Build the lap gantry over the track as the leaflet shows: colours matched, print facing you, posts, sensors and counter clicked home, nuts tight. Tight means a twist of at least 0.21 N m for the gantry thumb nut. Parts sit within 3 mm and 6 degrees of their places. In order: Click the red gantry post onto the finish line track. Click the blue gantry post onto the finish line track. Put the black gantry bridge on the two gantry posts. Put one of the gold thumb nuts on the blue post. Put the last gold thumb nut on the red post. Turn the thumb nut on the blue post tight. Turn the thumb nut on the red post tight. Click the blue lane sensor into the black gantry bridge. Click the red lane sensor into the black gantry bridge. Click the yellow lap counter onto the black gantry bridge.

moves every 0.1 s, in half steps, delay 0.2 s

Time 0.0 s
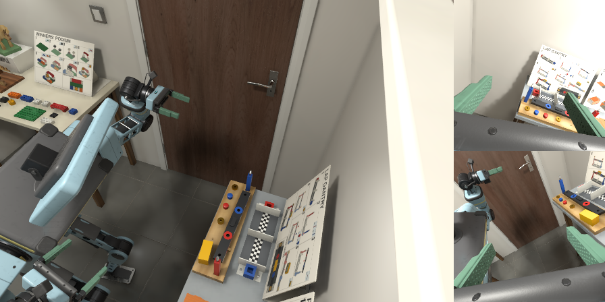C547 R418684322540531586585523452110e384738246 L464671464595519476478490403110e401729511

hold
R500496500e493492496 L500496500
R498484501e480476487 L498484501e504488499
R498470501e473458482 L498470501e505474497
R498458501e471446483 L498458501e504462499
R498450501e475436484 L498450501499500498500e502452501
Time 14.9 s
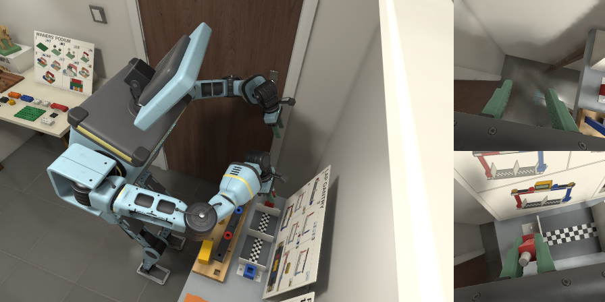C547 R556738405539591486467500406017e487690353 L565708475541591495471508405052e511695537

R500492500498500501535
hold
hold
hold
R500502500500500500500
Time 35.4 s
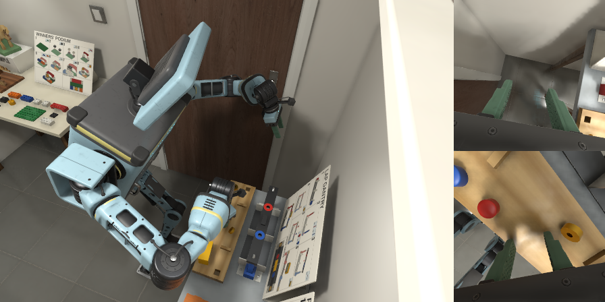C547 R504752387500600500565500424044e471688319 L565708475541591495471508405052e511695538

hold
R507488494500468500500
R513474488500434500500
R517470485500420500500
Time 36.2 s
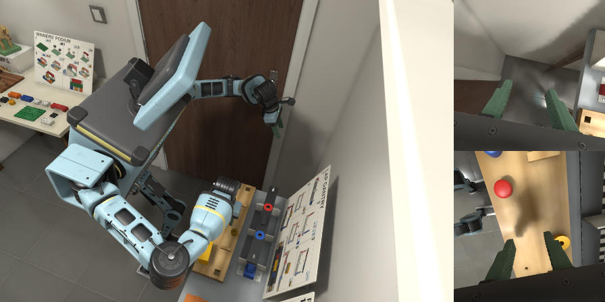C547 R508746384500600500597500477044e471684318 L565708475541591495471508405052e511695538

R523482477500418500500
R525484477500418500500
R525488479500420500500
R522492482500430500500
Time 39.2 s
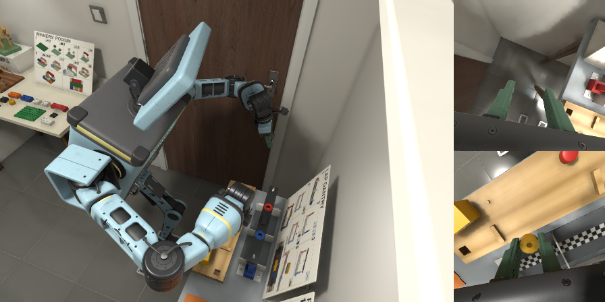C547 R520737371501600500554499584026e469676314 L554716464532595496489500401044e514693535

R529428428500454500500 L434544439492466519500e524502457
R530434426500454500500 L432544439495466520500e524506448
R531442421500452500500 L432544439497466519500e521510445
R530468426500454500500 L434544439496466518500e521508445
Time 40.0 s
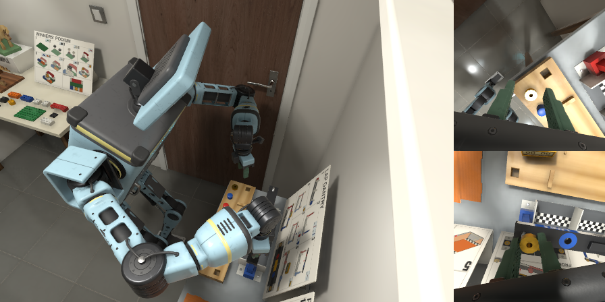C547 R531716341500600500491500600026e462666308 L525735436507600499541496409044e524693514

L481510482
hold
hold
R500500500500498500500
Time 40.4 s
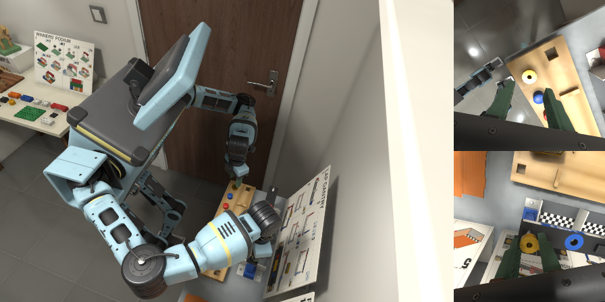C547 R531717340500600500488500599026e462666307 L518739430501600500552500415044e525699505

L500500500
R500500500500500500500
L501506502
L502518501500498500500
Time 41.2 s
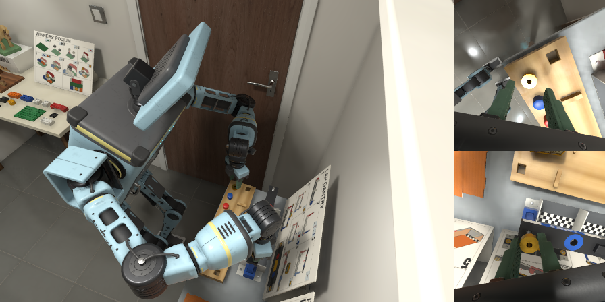C547 R531717340500600500488500599026e462666307 L519744430500600500553500415044e524700506

L500538500
hold
hold
hold
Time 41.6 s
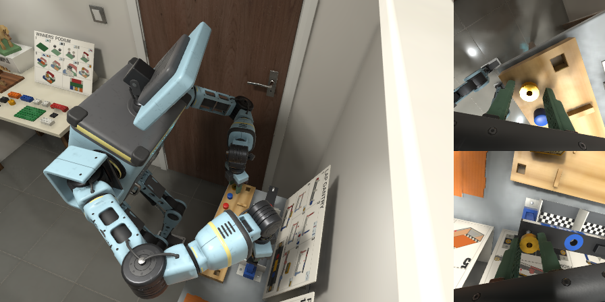C547 R531717340500600500488500599026e462666307 L519753430500600500553500415044e522704507

L500500500
L500500500500500500460
L500500500500500500460
L500500500500500500460
L500500500500500500470
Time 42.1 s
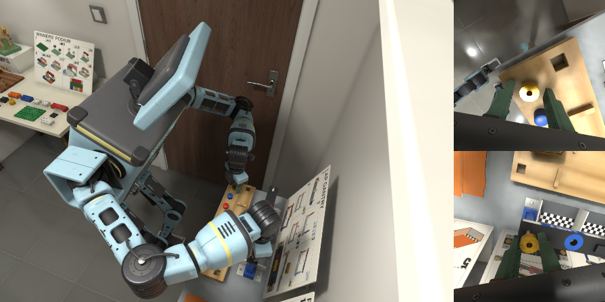C547 R531717340500600500488500599026e462666307 L519753430501600500553500415037e522705507

hold
hold
L500496500
L500474500
L504450499500498500500
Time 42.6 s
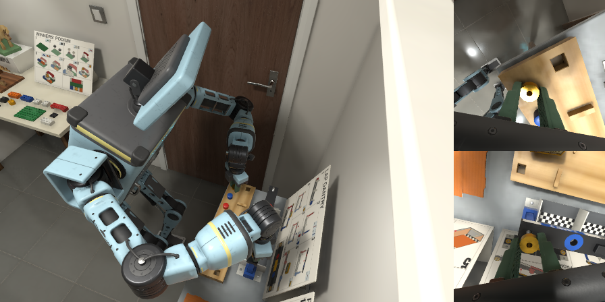C547 R531717340500600500488500599026e462666307 L519753430500600500553500415026e522705507

R500500500 L516432492500490500500
L530424482500480500500e523446477
L544426472500470500500e525432471
L553432465502464499500e521440463
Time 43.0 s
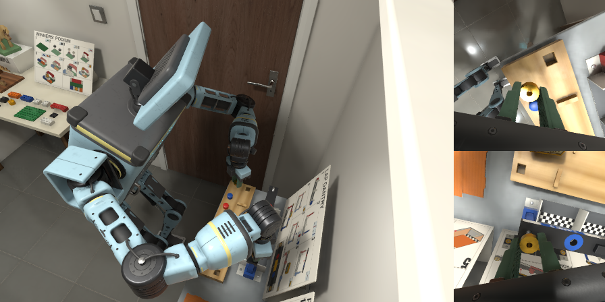C547 R531717340500600500488500599026e462666307 L521741429501600500557499418026e524701505

L557438464502462499500e519440462
L558438462500462500500e515442461
L562440461499460498500e510450458
L564444460499460498500e508442459
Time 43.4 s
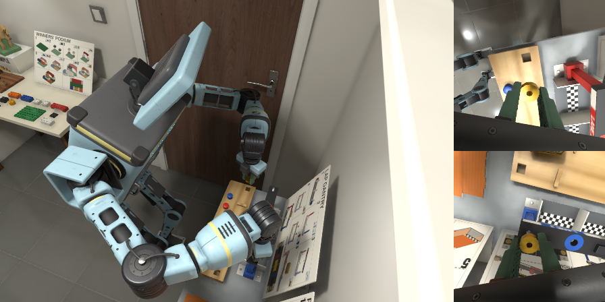C547 R531718340500600500488500599026e462666307 L533726422501600501577500436026e529687498

L567458457500460500500e504450453
L569470457499460498500
L557498464499462498500
L539520475499468498500
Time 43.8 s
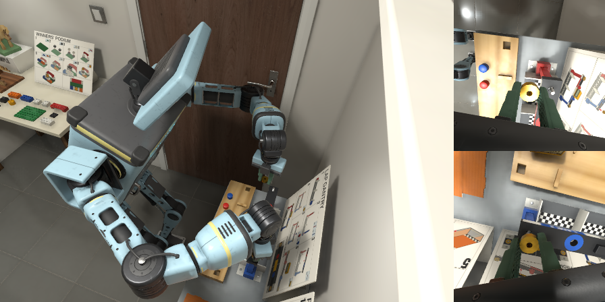C547 R531717340500600500488500599026e462666307 L547715413500600500593500463026e531675488

L520520489499482498500
L507508496
hold
hold
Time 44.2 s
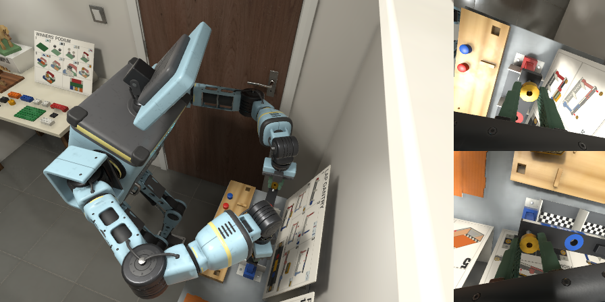C547 R532717340500600500488500599026e462666307 L555717408501600500598499481026e530675480

R498502499 L496502501
R496504499 L497504503501500502500
R496510499 L499512502
R498516501 L498518501
R500520500 L500520500
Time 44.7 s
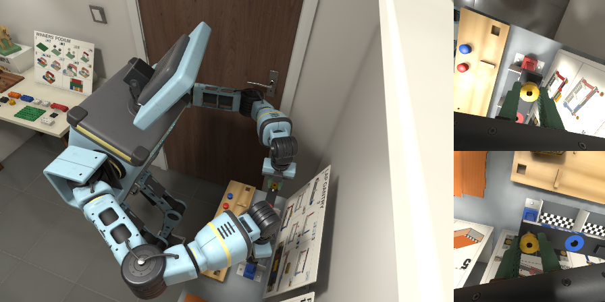C547 R531718340500600500488500599026e462667307 L554718409501600500598499481026e530675480

R500518500500508500500 L501518502500508500500
R500512500502544499500 L501510502500544500500
R500504500500584500500 L501504502500584500500
R500502500500602500500e500494500 L501504502500604500500
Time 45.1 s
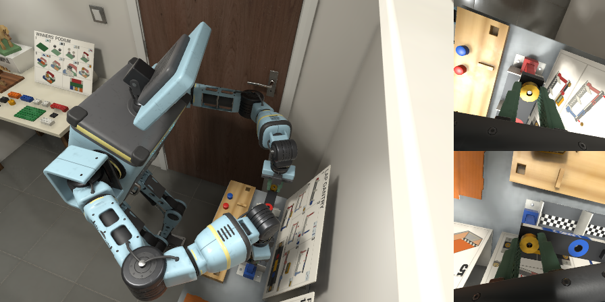C547 R531722340500600500490500600026e462668307 L554722408501600500598499479026e530677481

R500502500500606500500 L501504502502608499500
R500502500500606500500 L501504502502608499500
R500502500500606500500 L501504502500608500500
R500502500500606500500 L501504502500608500500
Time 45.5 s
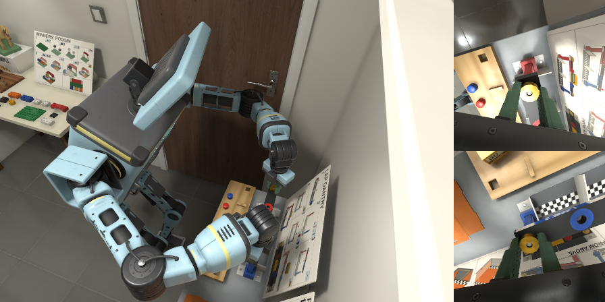C547 R531722340501600500557499582026e462668307 L554722409501600500561500420026e530676481

R500500500500606500500e500494500 L501504502502608499500
R500500500500608500500 L501504502502608499500
R500500500500608500500 L501504502500608500500
R500500500500606500500 L500504500500608500500
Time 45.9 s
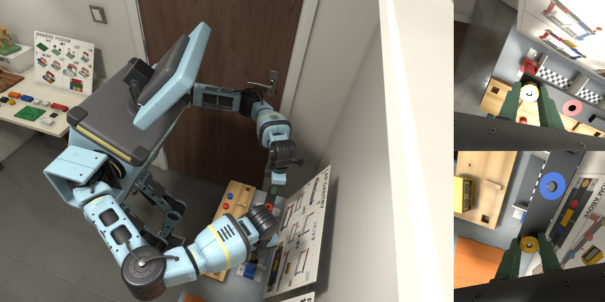C547 R531722340501600500599499516026e462668307 L554722409501600500484500401026e530676481

R500500500500606500500 L500502500502608499500
R500500500500606500500e500494500 L500502500502608499500
R500500500500606500500 L500502500500608500500
R500500500500606500500 L500502500500606500500
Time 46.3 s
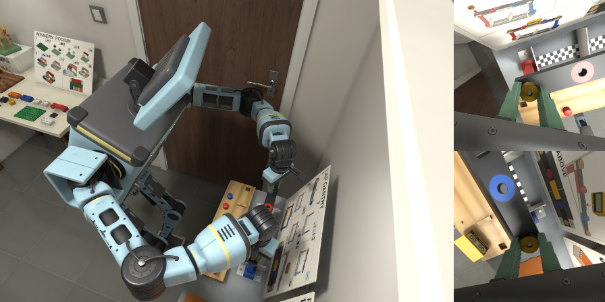C547 R531722340501600500580500440026e462668307 L554722409501600500418501443026e530675481

R500500500500606500500 L500502500500606500500
R500500500500606500500e501490502 L500502500500608500500
R500500500498606501500 L500502500500608500500
R500500500500608500500 L500502500500606500500
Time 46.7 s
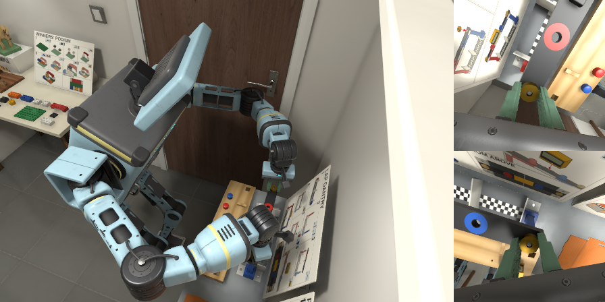C547 R531722340501600500512500401026e461667307 L554722409501600500402501520026e530675482

R499500498500606500500 L498502501500606500500
R499500498501606502500 L498502501502608499500
R500500500501608502500 L498502501500608500500
R500500500498608501500 L498502501500608500500
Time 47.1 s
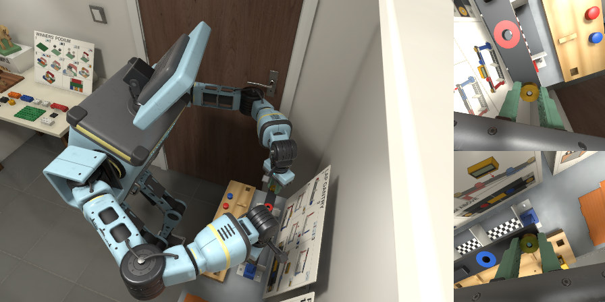C547 R531722340501600500437501422026e461666307 L554722409501600500446501584026e530674482

R500500500498606501500e501488502 L498502501502606499500
R499500498500606500500 L498502501502606501500
R499500498500606500500 L499502502502608501500
R500500500500606500500 L499502502500608500500
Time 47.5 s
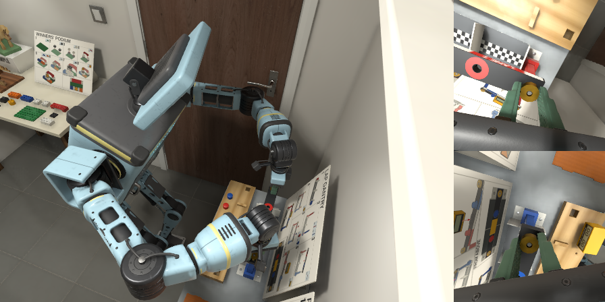C547 R531722340501600500400501492026e462665307 L554722409501600500524500597026e530674481

R500500500500600500500 L499502502500600500500
R500500500500562500500 L499502502502562499500
R500500500500522500500
hold
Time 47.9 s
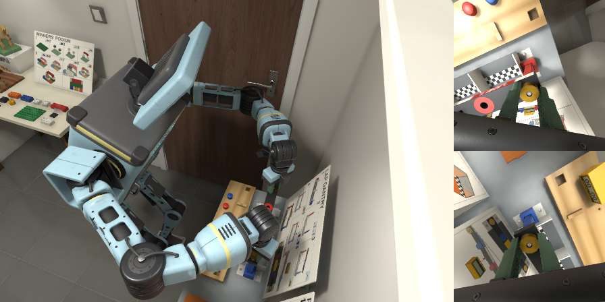C547 R531722340501600500424500564026e461664307 L554722409500600500586500551025e530673482

hold
R500500500500454500510 L500502500500454500510
R500500500500408500509 L500502500500408500500
R500500500500392500500e500498500 L500500500500390500500
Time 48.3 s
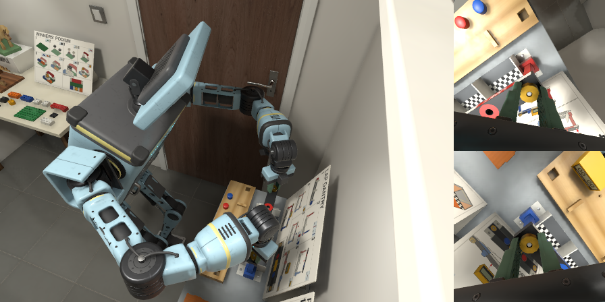C547 R531722340501600500430500572026e461664307 L554722409501600500590499543025e530673481

R500500500500390500500 L500498500500390500500
R500500500500390500500 L500500500500390500500e501494502
R500500500500390500500 L500500500500390500500
R500500500500390500500 L500498500500390500500
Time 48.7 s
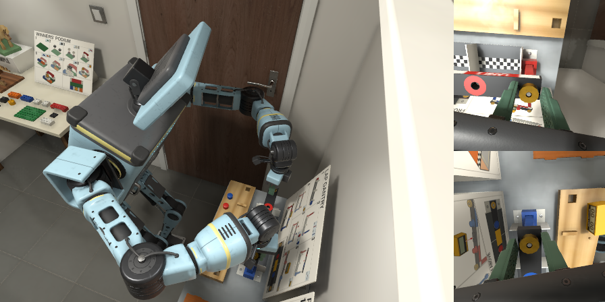C547 R531722340501600500400501504036e461665307 L554722409501600500536500593035e530674481

R500500500500390500500 L500498500500390500500
R500500500500390500500e500500500 L500502500500390500500
R500500500500390500500 L500502500500390500500
R500500500500390500500 L500500500500390500500
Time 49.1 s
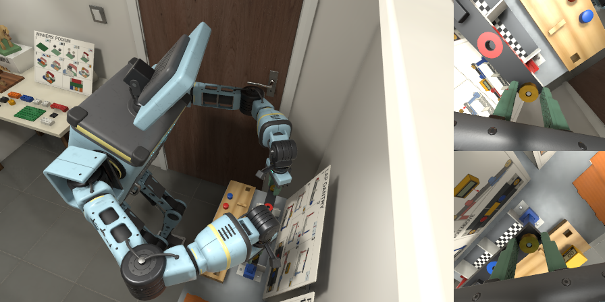C547 R531722340500600500429501429035e462666307 L554722409500600500455500589035e530673481

R500500500500390500500 L500500500500390500500
R500500500500390500500 L500500500500390500500
R500500500500390500500e500500500 L500500500499390498500
R500500500500390500500 L500500500499390498500
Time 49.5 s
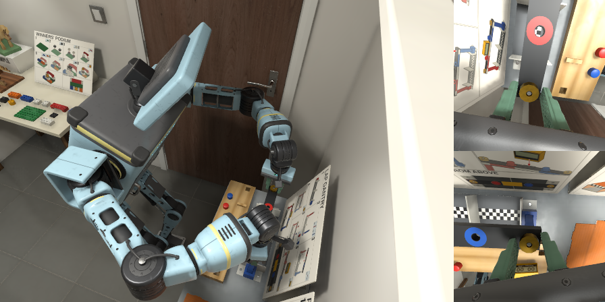C547 R531722340500600500505500400035e462667307 L554722409500600500404500527035e530674481

R500500500500390500500 L500500500500390500500
R500502500500390500500 L500500500500390500500
R500500500502390499500e500496500 L500500500500390500500
R500500500500390500500 L500500500500392500500
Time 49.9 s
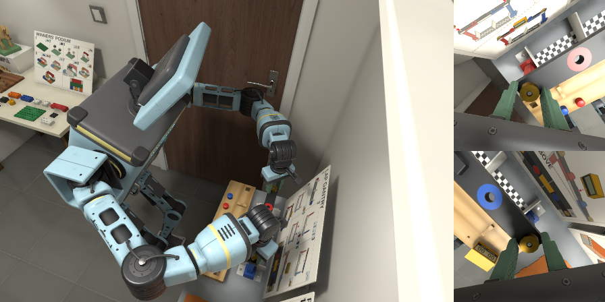C547 R531722340500600500577499436035e462667307 L554722409501600500415501447035e530675481

R500500500500390500500 L500500500500390500500
R500502500501390502500 L500502500500390500500
R500500500500390500500 L499500498500390500500
R500500500500390500500 L499500498500390500500
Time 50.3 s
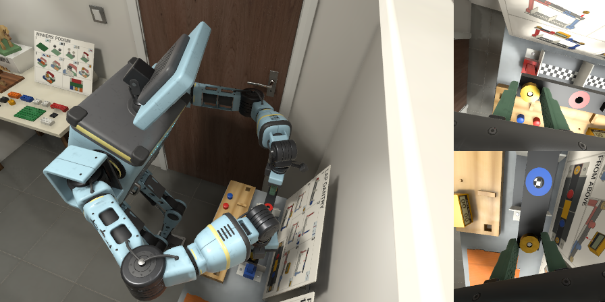C547 R531722340501600500599499514035e462667307 L554722409501600500482501402035e530676481

R500500500500390500500 L500500500500390500500
R500500500500390500500e500496500 L501500502500390500500
R500500500500390500500 L501500502500390500500
R500498500500390500500 L500500500500390500500e500498500
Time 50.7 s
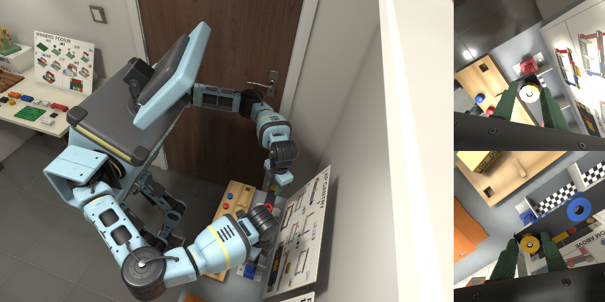C547 R531722340501600500556499583035e462669307 L554722409501600500560500420035e530677481

R500500500500398500500 L499500498500398500500
R500500500500436500500 L500500500500436500500
R500500500500476500500 L500500500
hold
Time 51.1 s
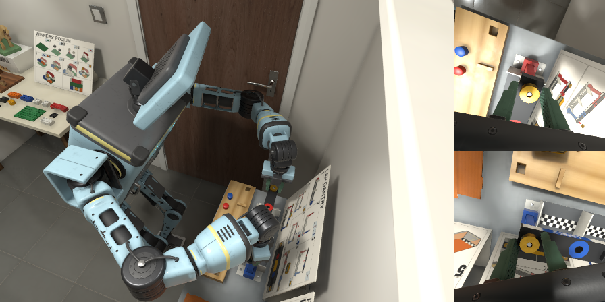C547 R531722340501600500479500598035e461668307 L554722409501600500599499489035e530677481

R500500500 L500500500500500500500
hold
hold
R500500500500546500465 L500500500500546500465
R500500500500594500500 L500500500500594500500
